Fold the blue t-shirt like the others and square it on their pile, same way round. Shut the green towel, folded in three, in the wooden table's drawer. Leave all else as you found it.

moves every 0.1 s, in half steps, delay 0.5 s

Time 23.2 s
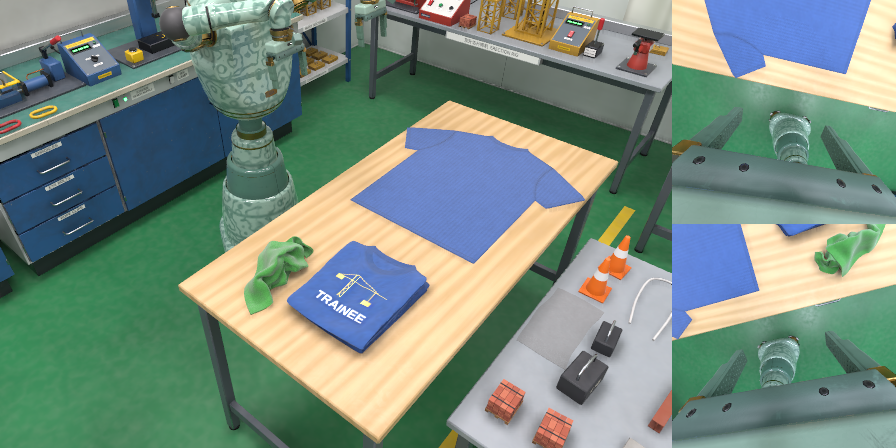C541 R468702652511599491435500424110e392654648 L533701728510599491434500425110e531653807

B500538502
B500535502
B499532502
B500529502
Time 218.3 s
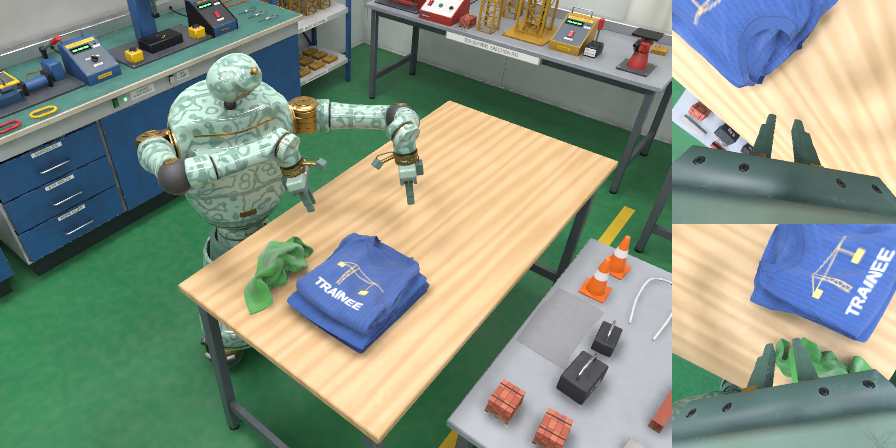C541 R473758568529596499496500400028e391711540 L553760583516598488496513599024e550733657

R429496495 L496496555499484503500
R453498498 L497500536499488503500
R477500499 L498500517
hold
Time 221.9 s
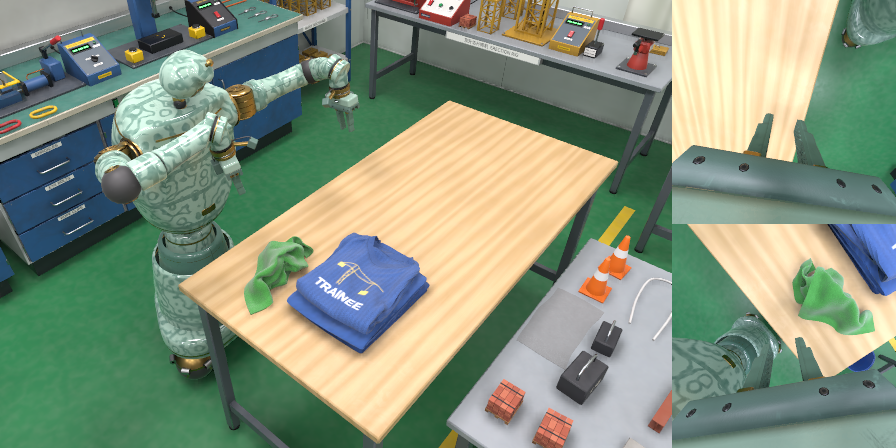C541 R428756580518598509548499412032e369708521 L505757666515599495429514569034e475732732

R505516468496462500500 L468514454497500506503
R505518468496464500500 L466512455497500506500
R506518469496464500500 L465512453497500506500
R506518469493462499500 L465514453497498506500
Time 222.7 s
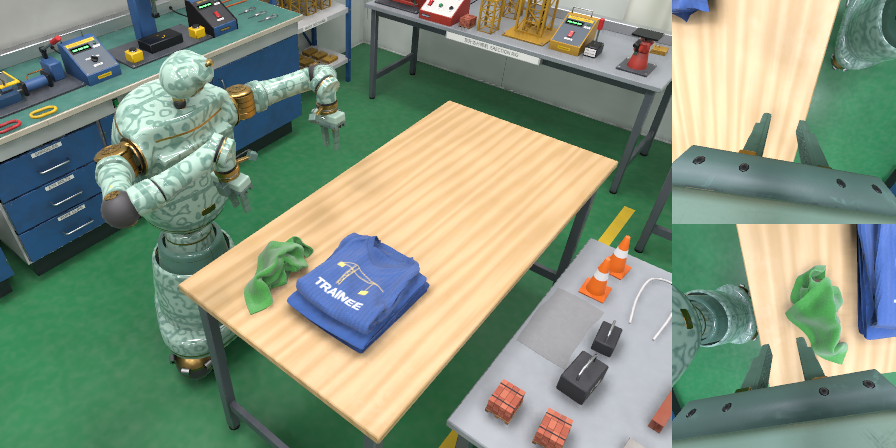C541 R430763567513598512585495447035e367723516 L492763648508599492427511568037e483732720

R505516468495462498500 L468514454497498506500
R505516468496464500500 L466512455497498506500
R505518468496464500504 L466512455497500506500
R505518468496462500500e503530501 L467514456496500505500
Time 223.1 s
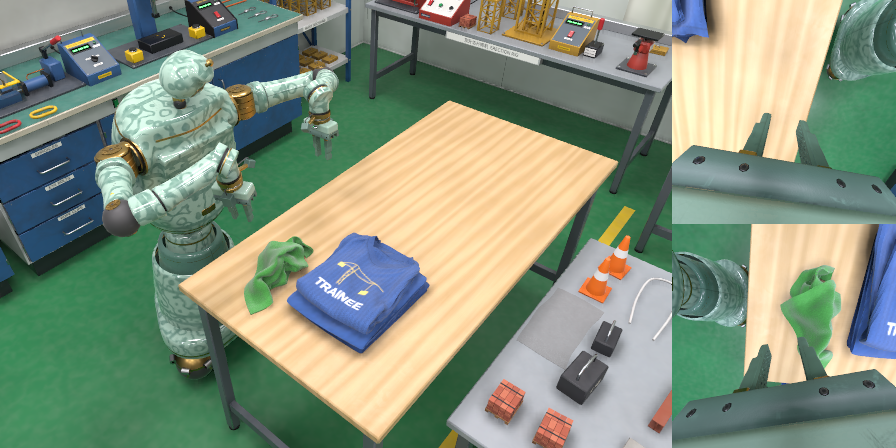C541 R432767559509599512597494477038e367729515 L484767637504599490426509567040e487732712

R505516468496462500503e503530501 L469514455496500505504
R505516468495462498500 L468512454497498506500
R505518468493462499500 L468512454497498506500
R505518468494462501500 L466514455498500505500
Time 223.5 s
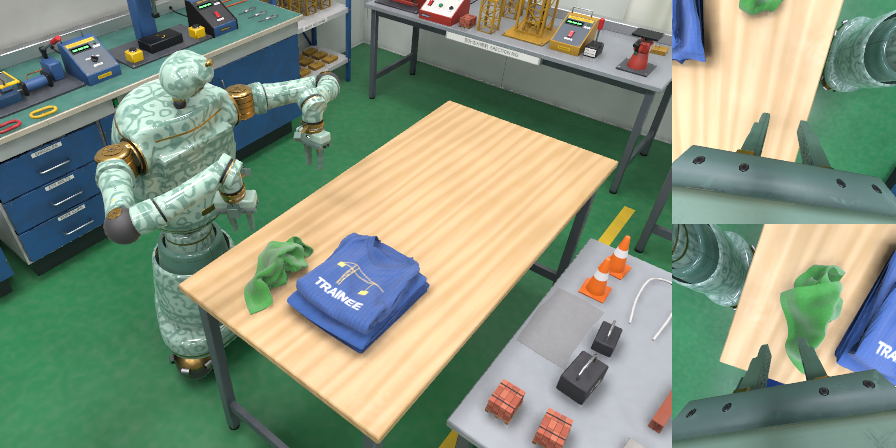C541 R433770553507599511600493502038e367734514 L478770628500599488425508566040e490733703

R506516469496462500500 L466514455497500506500
R505516468495462498503 L466514455
R505516468495462498500 L468512454496498505503
R505516468496464500500 L466512455497500506500
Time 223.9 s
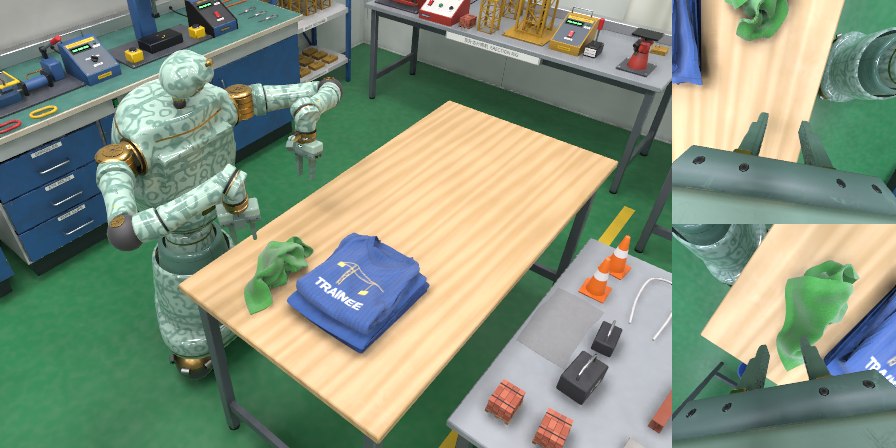C541 R434774546504599509595493530043e367740515 L472773618496599486425506565044e493735693

R505516468496464500500 L466512455497500506504
R505518468496462500500 L468514454496498505500
R505518468495462498503 L466512455496498505500
R505518468495462498500 L466512455497500506500
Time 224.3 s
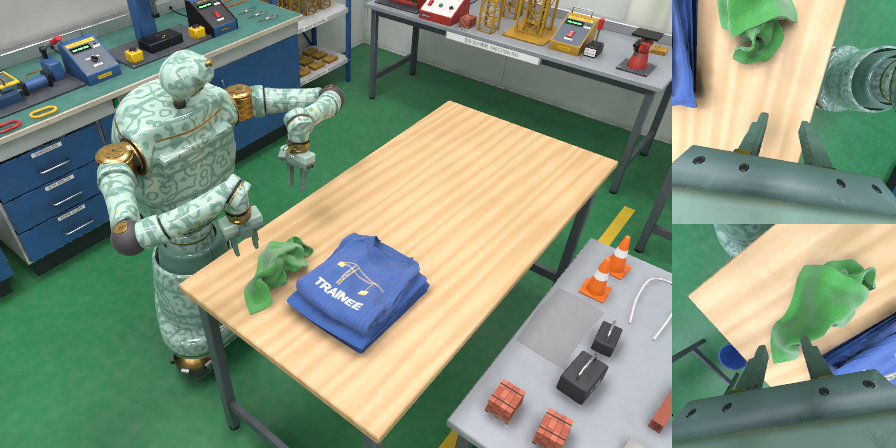C541 R436778539502600507583494556046e368744515 L464776609492599485424504565044e494737682

R505516468495462498500 L466512455497500506500
R507514471496466500500e505512504 L471512459497500504503
R505512477496472500500 L475510466497500504500
R504506482496480500500 L482506476
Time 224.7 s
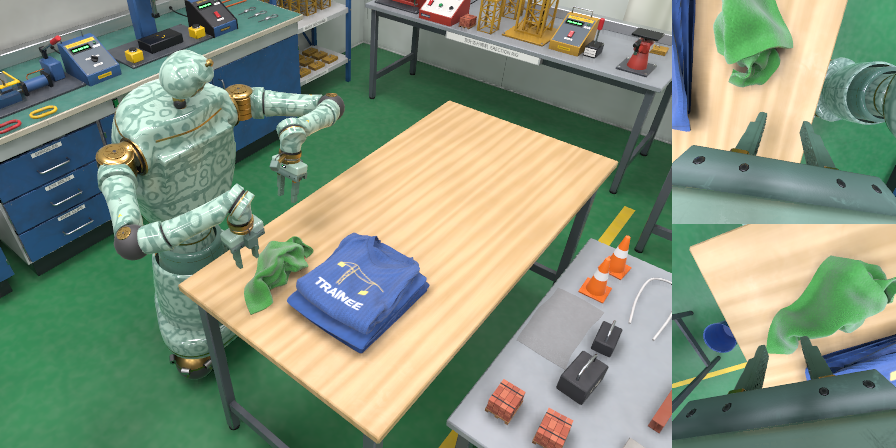C541 R437782532500600505564496577049e369749516 L458779599489598483423503564048e493739672

R501504488497486499500 L487504484
R500502496 L493502492498498501500
L497500499
hold
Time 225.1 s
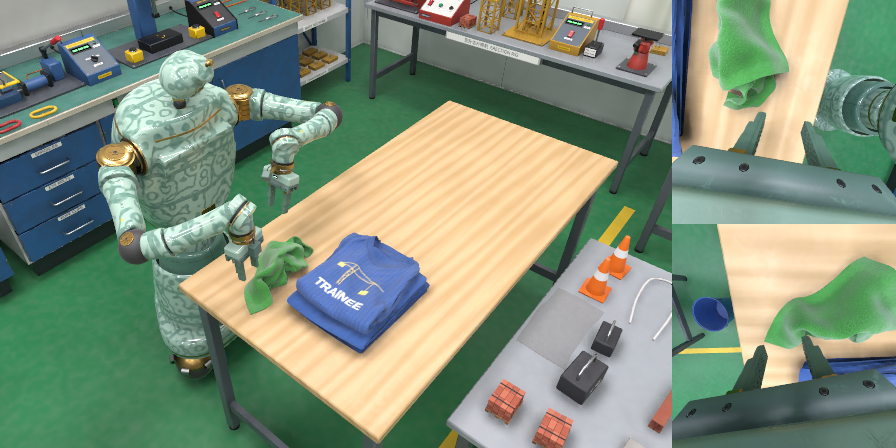C541 R439786525500600501540499592049e370752517 L450782589485597481423500564051e491742663

hold
hold
hold
R500500500 L499500498502498499500
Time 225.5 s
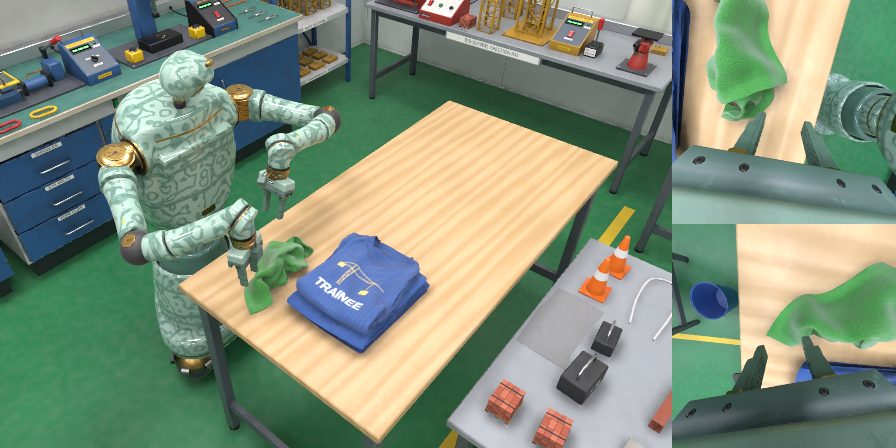C541 R439786523500600500534500594049e370754518 L449783586484597480423500564051e490743661

R500504500 L499504494502494499500
R500508500 L498508488504486500500
R500510500 L498510483508480498500
R502512499 L497512479509476495500
R502516499 L496514475511474494497
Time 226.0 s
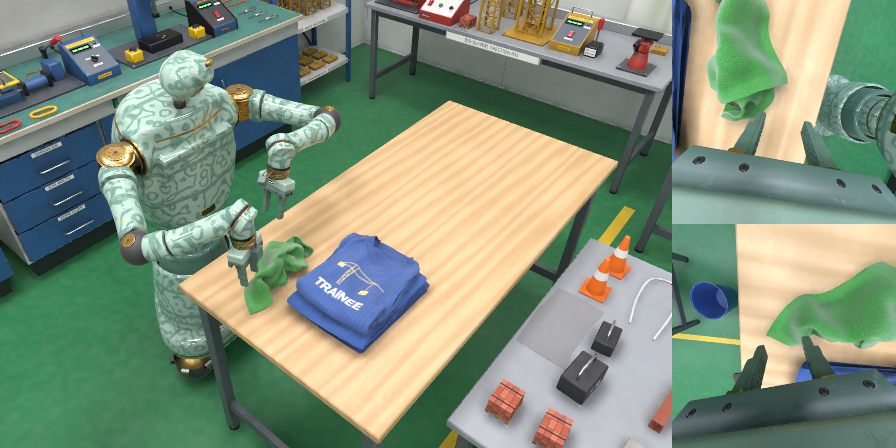C541 R439787523500600500534500594049e370754518 L449783586484597481422500563051e490742661

R502518499 L496516475512472496500
R502516499 L497514474510472497500
R502516499 L496514475509472495500
R502516499500500500497 L496514475511472494500
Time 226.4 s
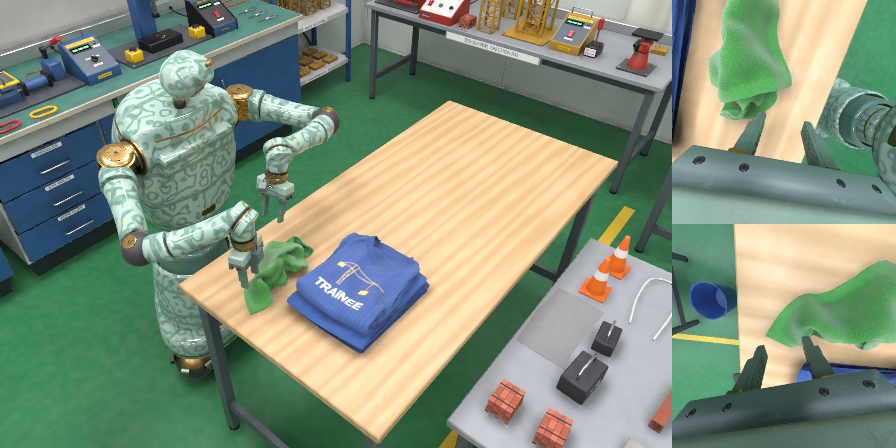C541 R440789523500600500534500594049e370755518 L448786582489598484414498550049e489740655

R502516499 L496514475512470496500
R502516499 L496516475510472497500
R500514500 L495514478509476495500
R500512500 L497510481507478496500
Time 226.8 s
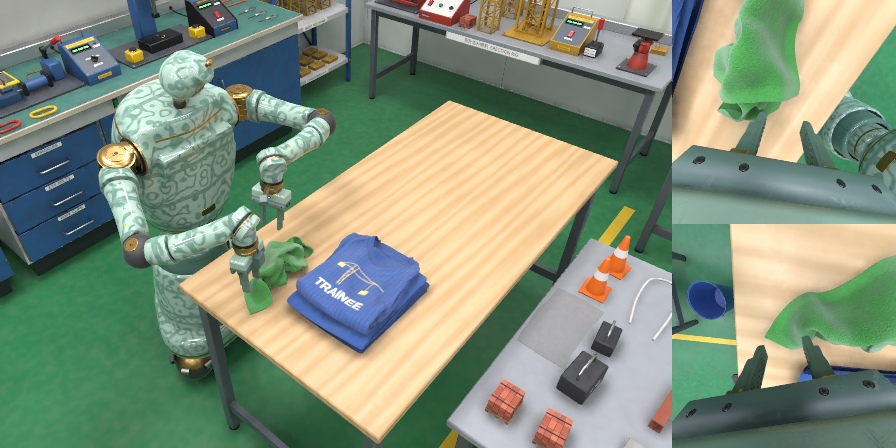C541 R440793522500600500534500594049e370758519 L448789577495599491405498531048e485737647

R500508500 L497506486505484497500
R501504502 L498504492504490498500
hold
R500500500 L498500501500498500500
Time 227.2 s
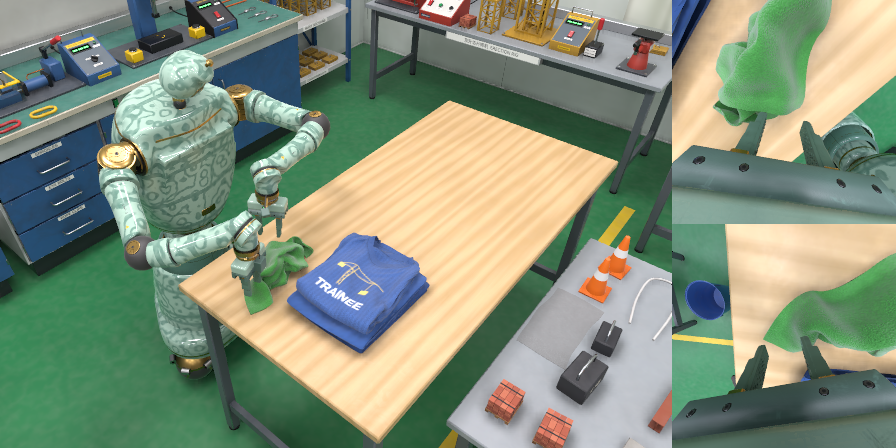C541 R441796522500600500534500594046e371761520 L447792572499600497401499514048e481735638

hold
hold
R498502501 L500502500
R498506501 L500506500
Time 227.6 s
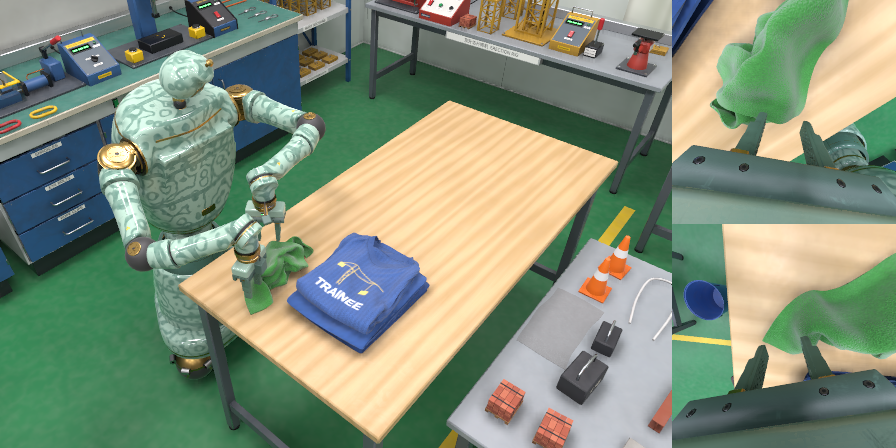C541 R441798522500600500534500594046e371762521 L447793570500600500400500505048e478734635

R498512501 L500510500
R500516500 L499514498
R500520500 L499520498
R498524501 L499522498
R498524501 L499520498
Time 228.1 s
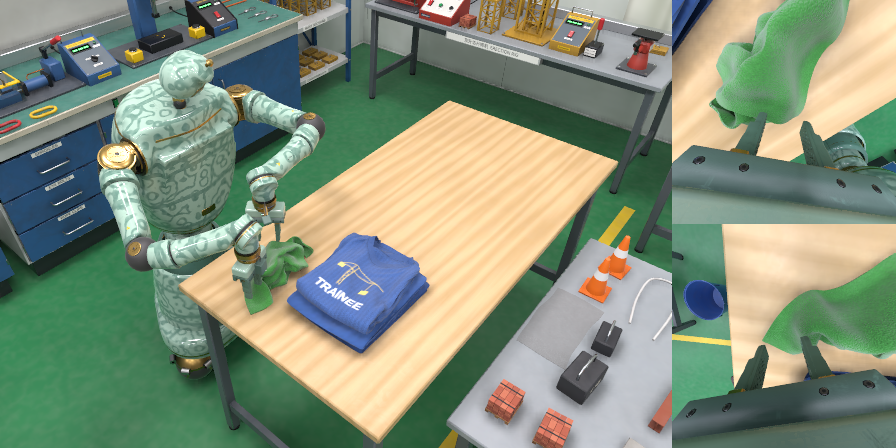C541 R441798522500600500534500594046e371762521 L447794570500600500400500505048e478734635

R500524500 L499520498
R500522500 L499520498
R499520503 L499518498
R498514501 L499512498
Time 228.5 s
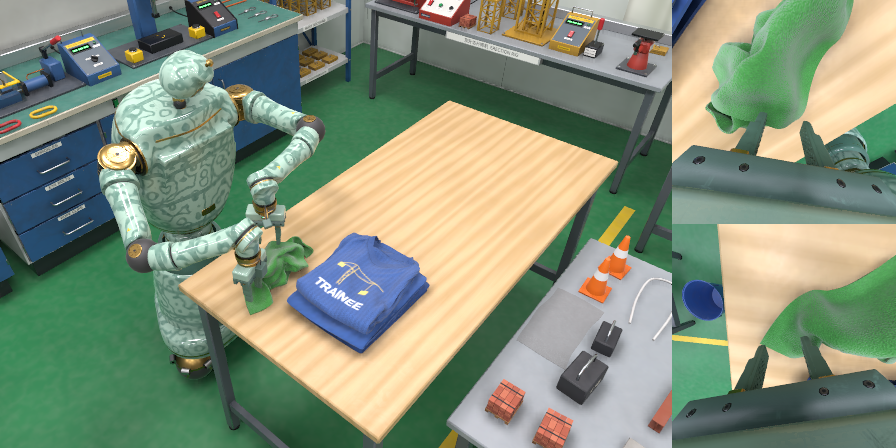C541 R441803522500600500534500594046e370765522 L447798569500600500400500505048e478737635

R498508501 L498508501
R500504500 L498504501
hold
hold
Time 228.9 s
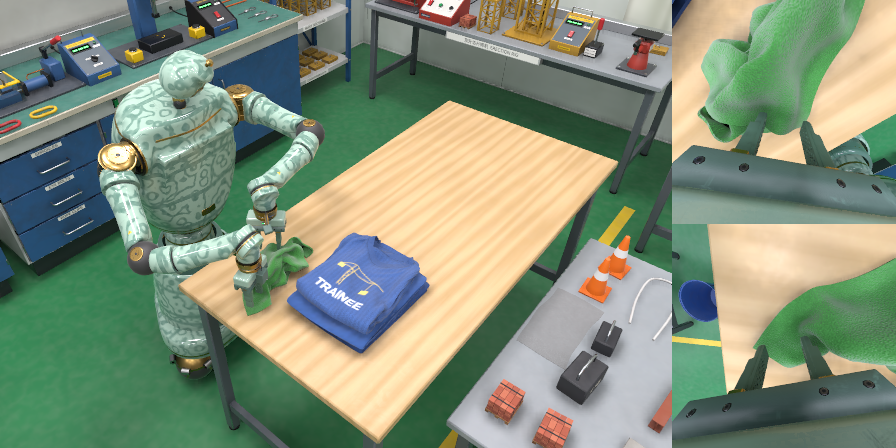C541 R441807522500600500534500594046e370769523 L447802569500600500400500505048e477740634

hold
hold
hold
L502500499
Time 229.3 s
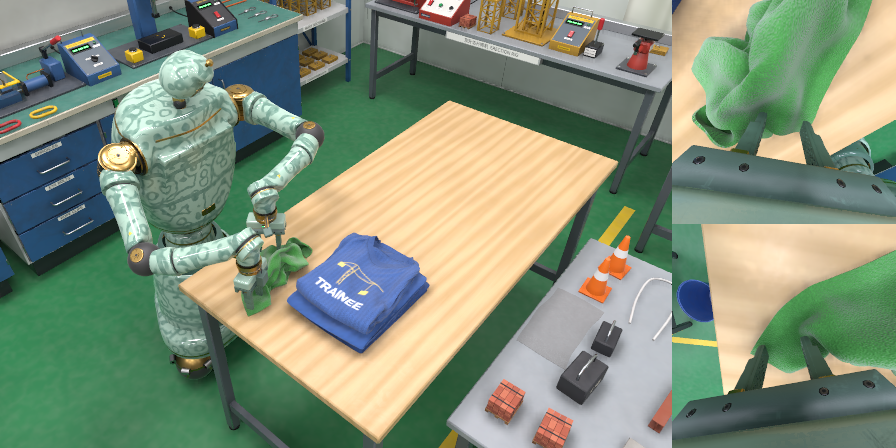C541 R441809522501600500534499594046e370769523 L446804569500600500400500505048e477741634

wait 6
R499498498
R498496496498500501496
R495496491
R494498485
R493498483
R493500483
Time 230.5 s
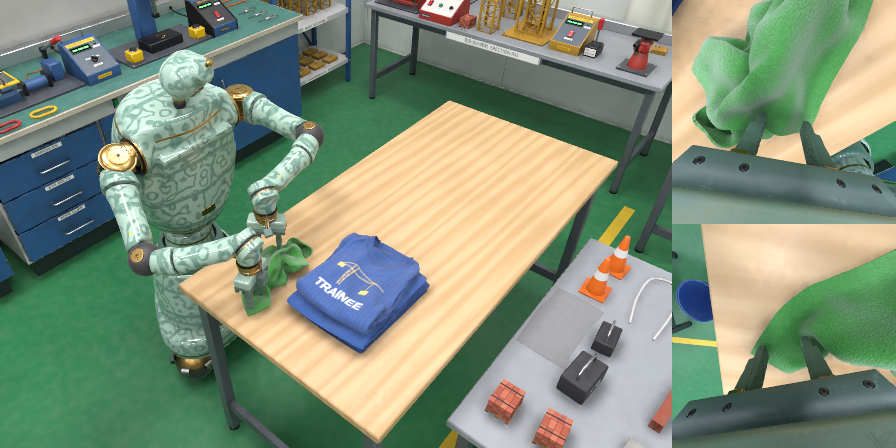C541 R441809522501600501534499594046e370769523 L447804568500600500400500505048e477741634

hold
hold
hold
hold
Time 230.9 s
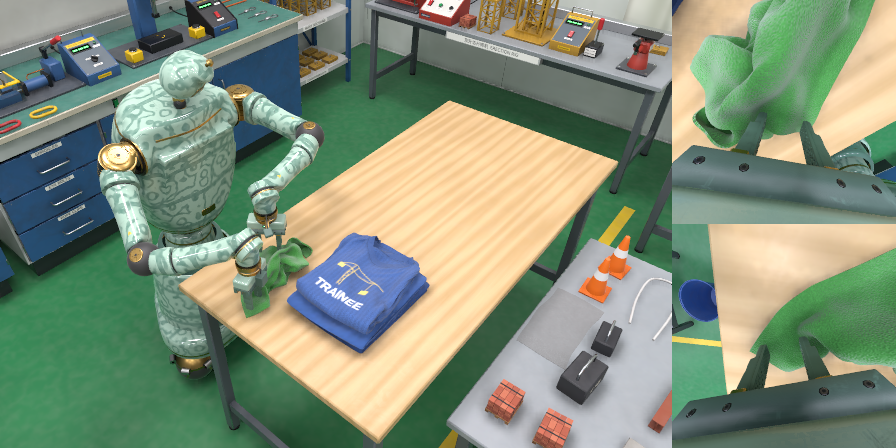C541 R440808520500600500534500594042e369769523 L447804568500600500400500505048e477741634

hold
hold
hold
R500502500
R500506500
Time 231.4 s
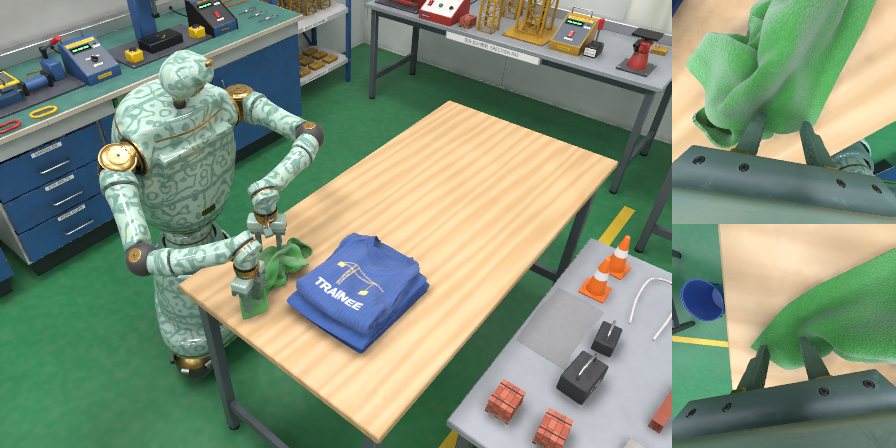C541 R440808518500600500534500594042e369769523 L447804568500600500400500505048e477741634

R500508500
R500508500
hold
R498506501
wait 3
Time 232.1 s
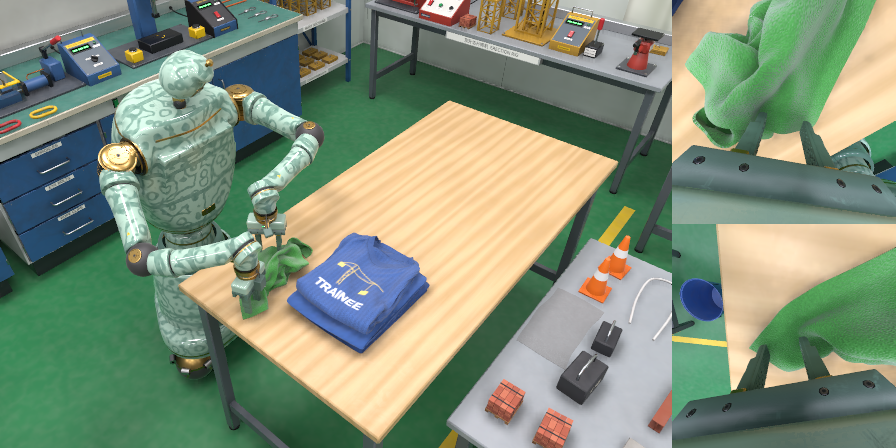C541 R440810518500600500534500594042e369769523 L447804568500600500400500505048e477741634

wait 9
R500506500503500501500
R497508499510500497500
R497510499513500495500
R498510501513500495500
R498508501512500496500
hold
hold
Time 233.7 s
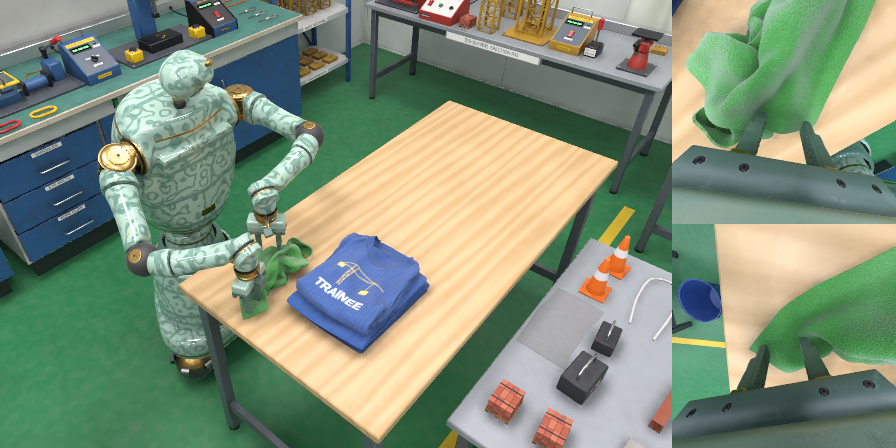C541 R440810518502600505534494594042e368770523 L447804568500600500400500505048e477741634

hold
hold
R498506501
hold
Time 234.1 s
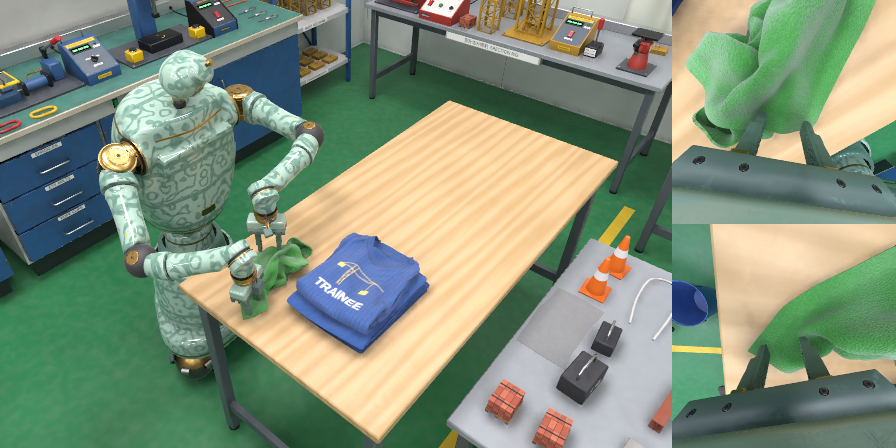C541 R440810518505599511534488593042e367771523 L447804568500600500400500505048e477741634

hold
R498506501501500502490
R499508503501500502490
R500506504500500500497
R500506504
R500506504500500500490
R500506504
R500508504501500502496
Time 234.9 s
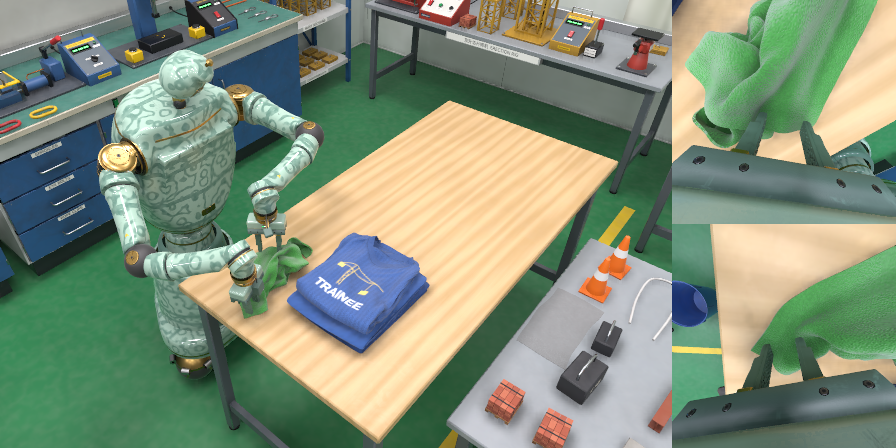C541 R440810518504599512534488593032e367770523 L447804568500600500400500505048e477741634

R501506506
R501506506498500501493
hold
R500508504500500500496
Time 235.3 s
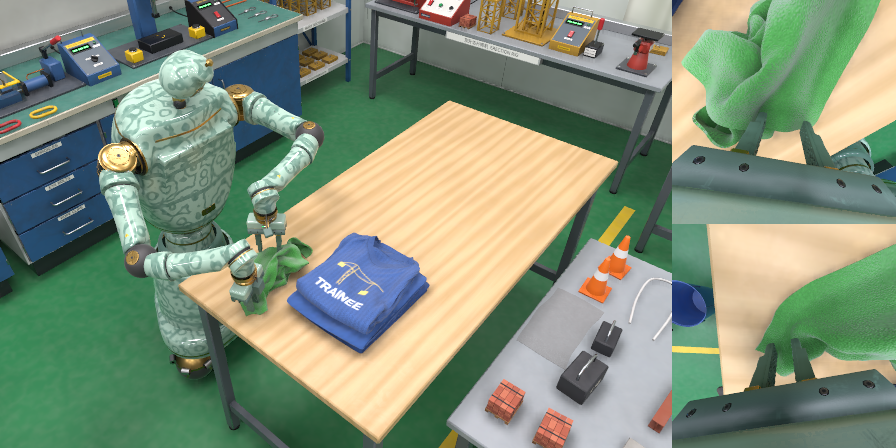C541 R440810519505599512533487593021e367771523 L447804568500600500400500505048e477741634

R500506504
R500506504501500502495
R500508504
R500508504
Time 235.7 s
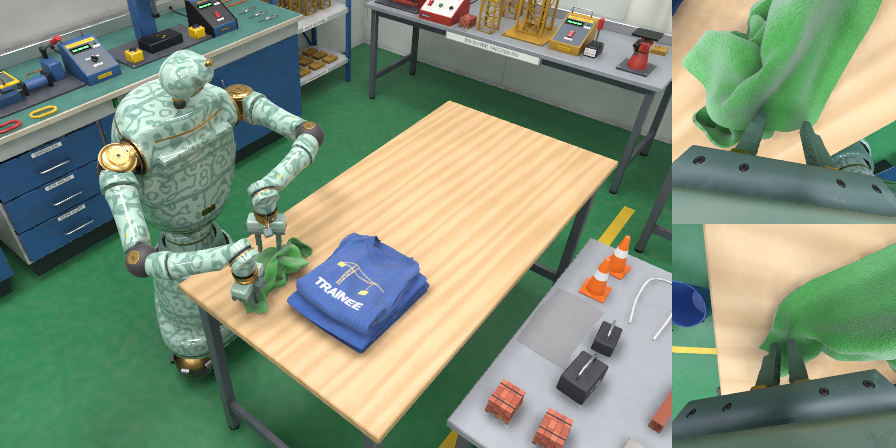C541 R440810520505599511533488593006e368771523 L447804568500600500400500505048e477741634

hold
R499506503
hold
hold
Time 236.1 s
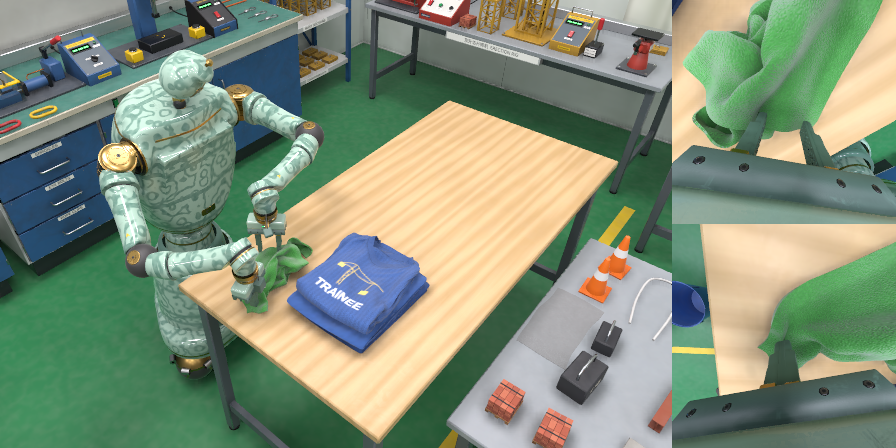C541 R441810520505599512533487593000e368771523 L447804568500600500400500505048e477741634

hold
R499496503
R497482504498500501517
R498466501496494500500
R498456501494486501531
R497454504492480502500
R498460508490478503521
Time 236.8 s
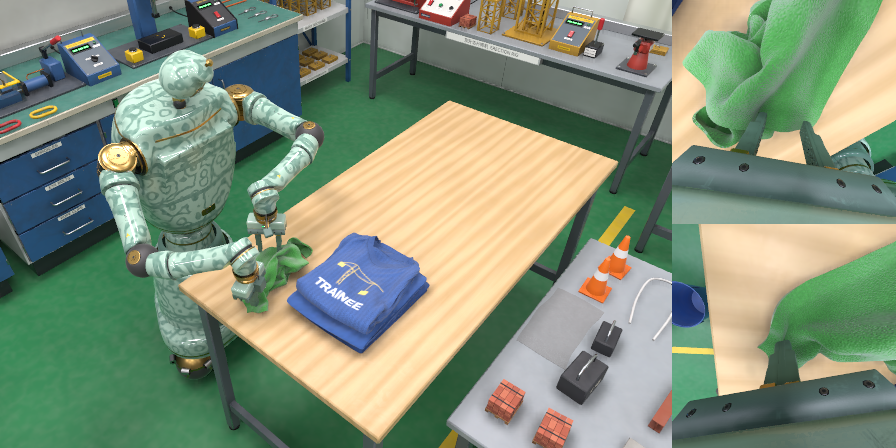C541 R441809521504599512533487593000e368770523 L447804568500600500400500505048e477741634

R497468511490478503500
R495476512490478503508
R494486510493484504500
R498494508495490503500
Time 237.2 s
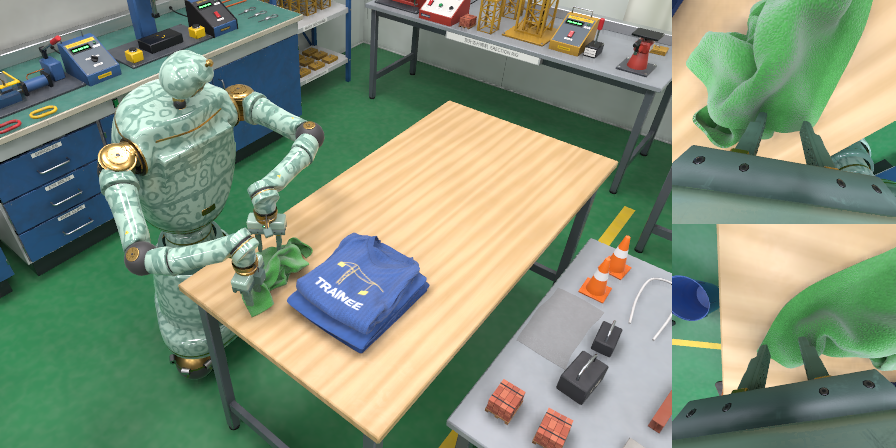C541 R440802521503600508525492596041e369765521 L447804568500600500400500505048e477741634

R498500505498494501500
R499500503
hold
hold
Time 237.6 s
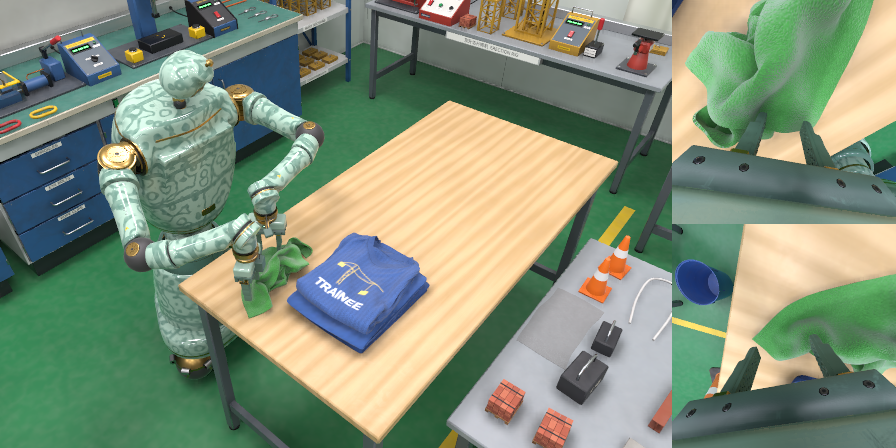C541 R440796523500600501511499599070e370761520 L447804568500600500400500505048e477741634

R500500500502504499500
R501500502503508496500 L498498501501500497500
R503498501503516494500 L500494500499502494500
R504498500505522493500 L500492500499502489503
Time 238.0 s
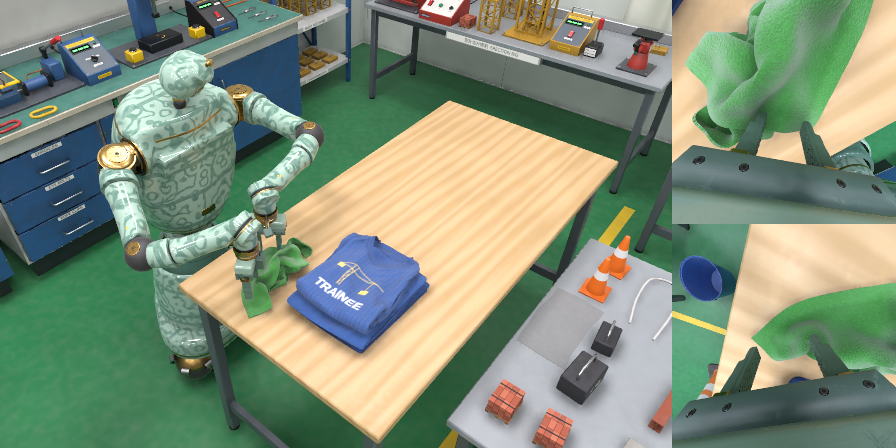C541 R440796524499600500508500600070e370761520 L447804568500600500400500505048e477741634

R506498499506526490500 L501492502498502488500
R506498499508530489500 L500492500500502487500e493494492
R508498498509532488500 L500492500500502487500
R509500500509532488500 L497492499499502485504
R508500498509532488500 L500492500497502486500
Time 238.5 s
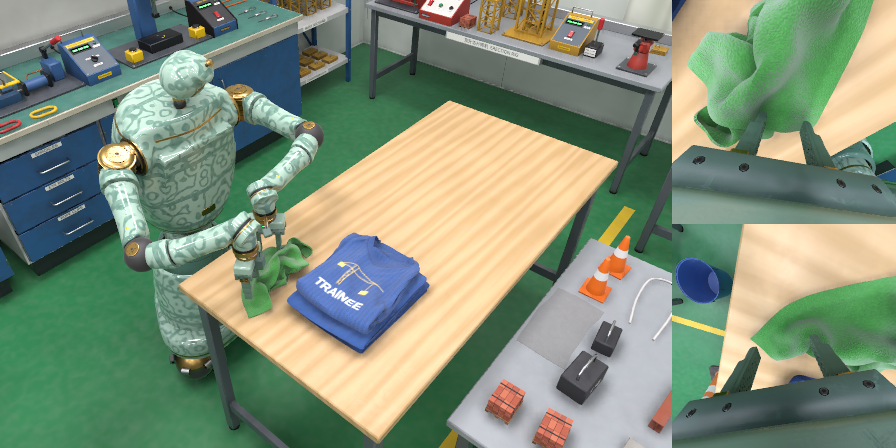C541 R440796524503600502516497599070e369762520 L447803568503600500400503506048e477739633

R508498498509532488500 L500492500497502486500
R508498498507530487500e485518501 L500494500500502487500
R507498496507530487500e486520503 L497494499500502487504
R507498496509532488500 L497496499500502487500
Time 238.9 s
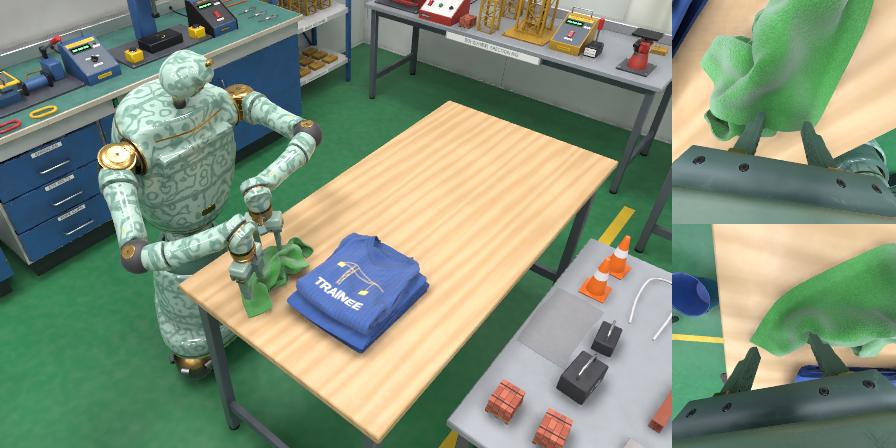C541 R442796523513599507540488591070e366764520 L447801568515599498401515507055e475737631

R507498496510532490500 L500496500499502485500
R505500497512530489500 L498496501499502485500
R505502497513530491500 L498496501499502485505
R506506494516530491500 L497496499500502487500
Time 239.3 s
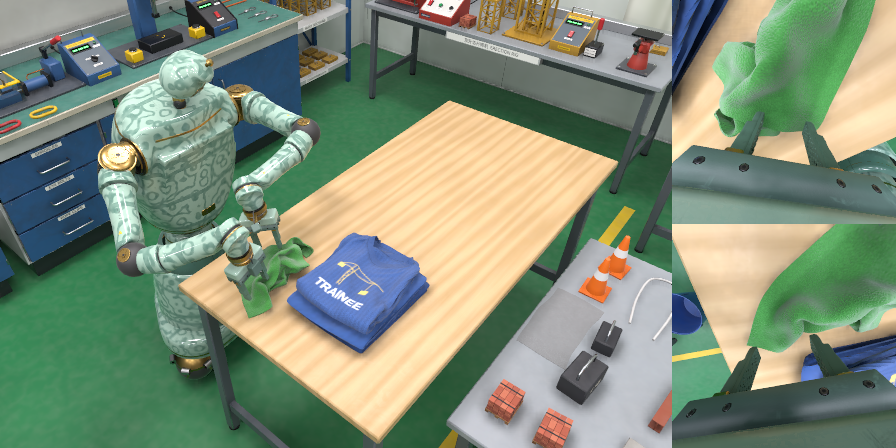C541 R444796523522597509556480580070e363768520 L447800568523597497403523508059e473735629

R506508494516528491500 L497498499500502487503
R504510495516528491500 L497500499500502487500
R504510495516528491500 L497498499500504487500
R503510494513526491500 L497498499500502487500
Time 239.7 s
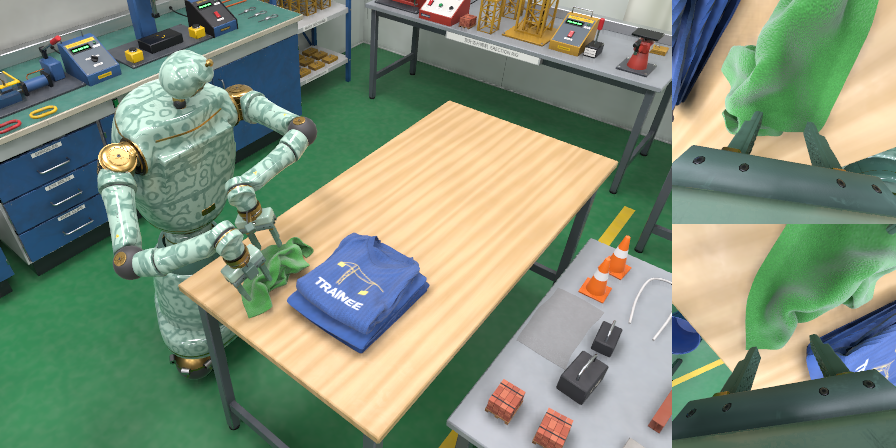C541 R445796522532594511571468563070e360770520 L447800568534594496406534509064e471732627

R503510494511524492500 L497498499499502489503
R502506495509518495500 L498500501499502494500
R501504497505510497500 L498500501500500496500
R502502499504504498500
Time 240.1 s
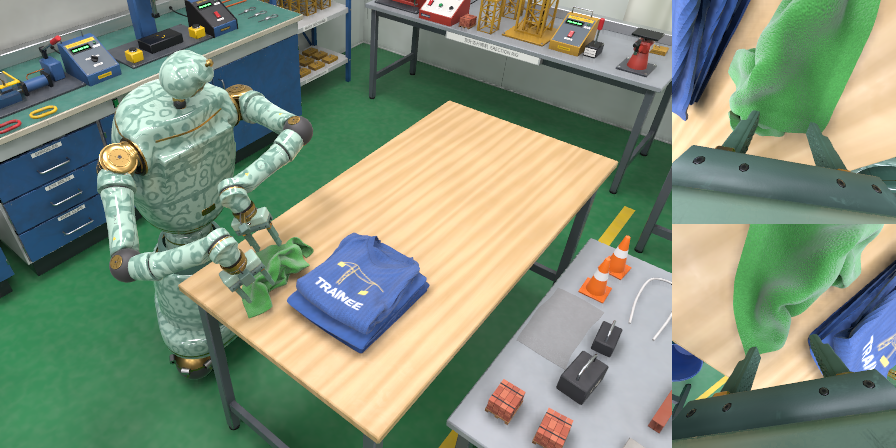C541 R447798520541590515581456540070e356773521 L447800567544590494411544511067e468730624

hold
hold
hold
R498504501 L499504503
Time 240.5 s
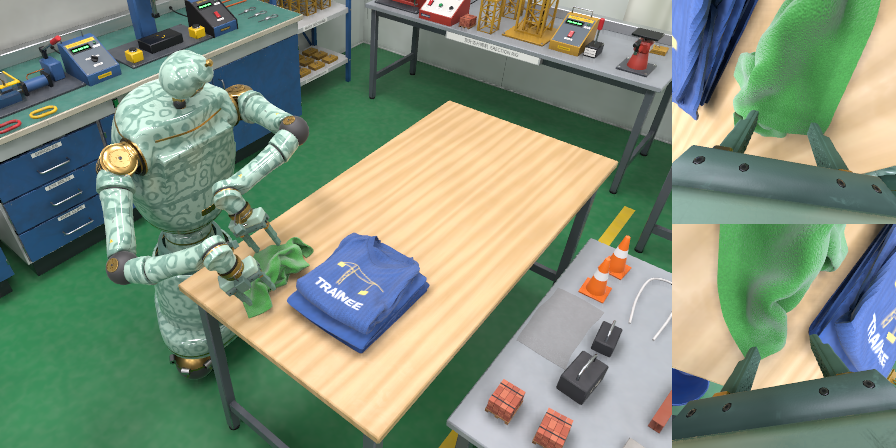C541 R447800519547587514583451526070e354776521 L446800567549587493414550511070e466729622

R500514500 L501516502
R502520499 L501524502
R502522499 L500526500
R498514496 L500520500
R496502497 L501510502
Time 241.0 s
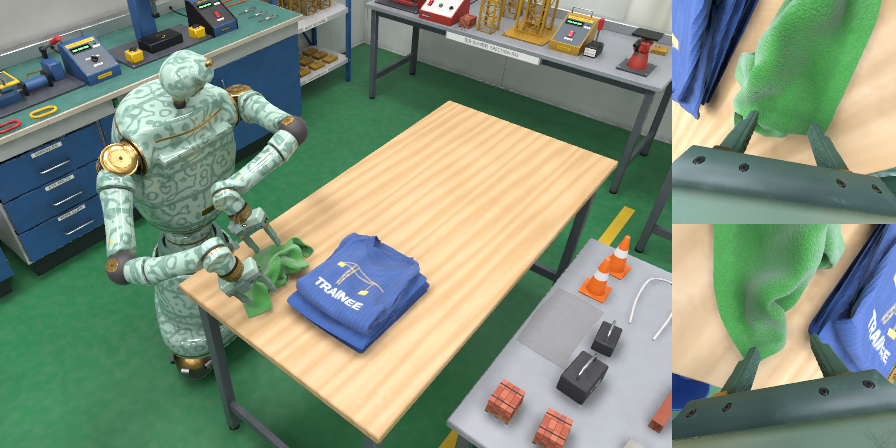C541 R447801519547587515583450525070e354776522 L446800567550587493414550511070e465729622

L501504502
L503502501
R500502500
hold
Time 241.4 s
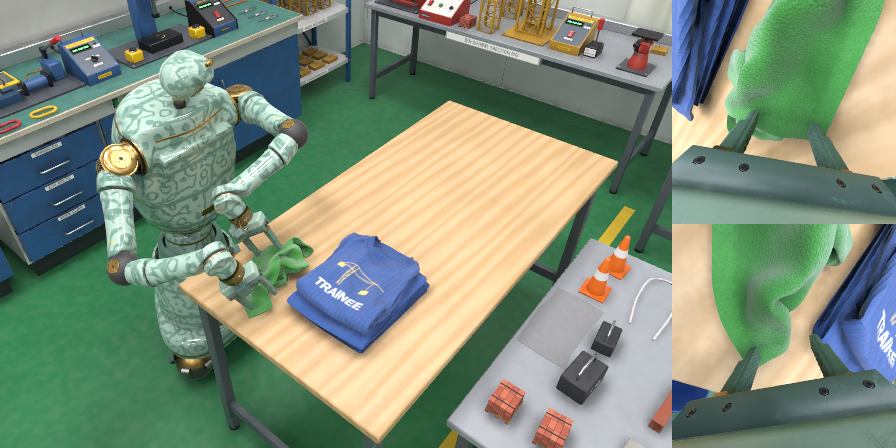C541 R448805518547587515583450525070e353778523 L446805567549587494414550511070e465733621

L500502500
R501500502
hold
hold
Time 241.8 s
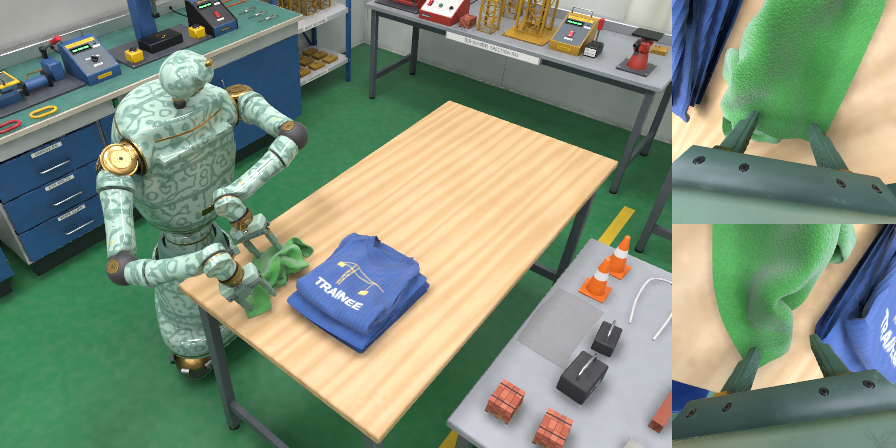C541 R447805518547587515583450525070e353778523 L447805567549587493414550511069e466733622

hold
R498500501 L498502501
R496502500 L496502502
R493502499 L492502502
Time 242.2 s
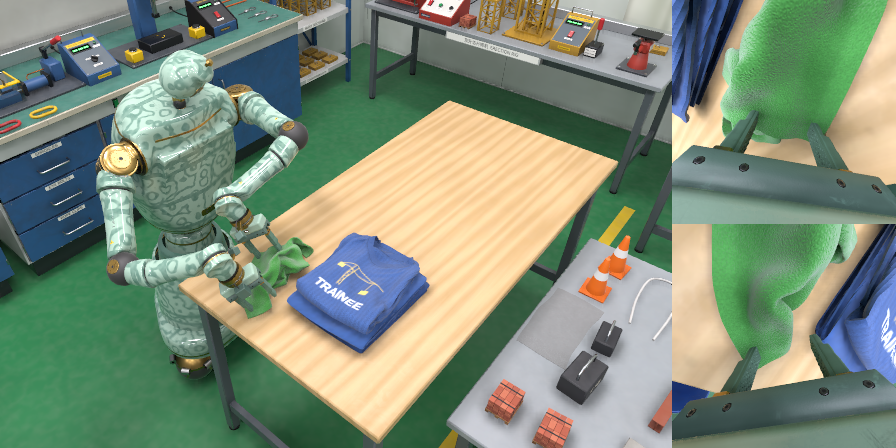C541 R448805518547587515583450525070e353778523 L447806567549587493414550511069e466733622

R488502499 L486502503
R485504501 L481504503
R482504501 L480506504
R480506502 L477508503
R479508500 L475510504
R479510500 L475512504
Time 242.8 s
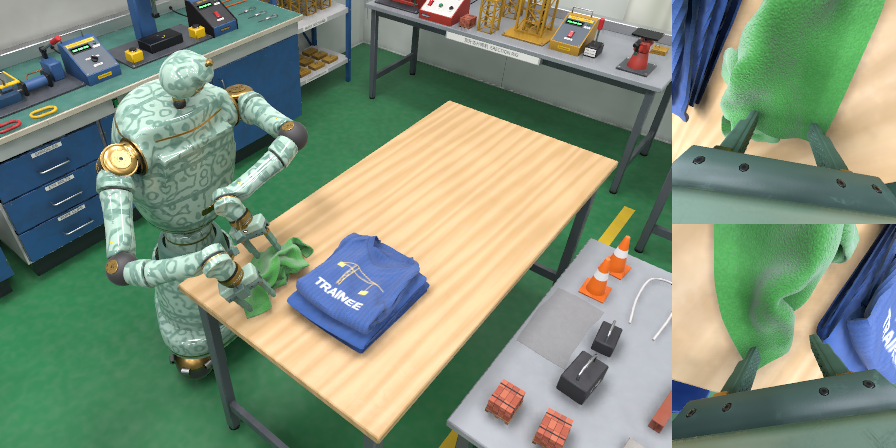C541 R446805518547587515583450525070e352778523 L445806568549587493414550511069e465733621

R479510500 L476512506
R479512500 L476512506
R478512501 L475514504
R477512499 L473514505
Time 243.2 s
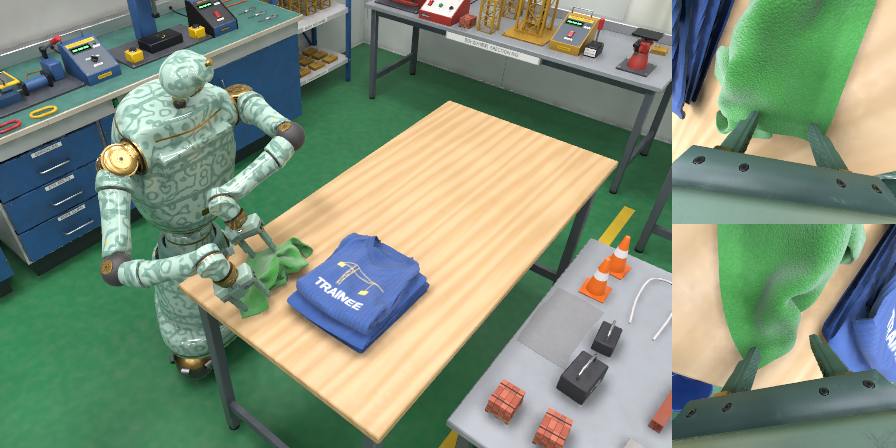C541 R442805519548587515583450525069e348778522 L441806568549587493414550511068e463732619

R478514498 L473514505
R478514498 L476516506
R479514500 L478516505
R484514500 L481514503
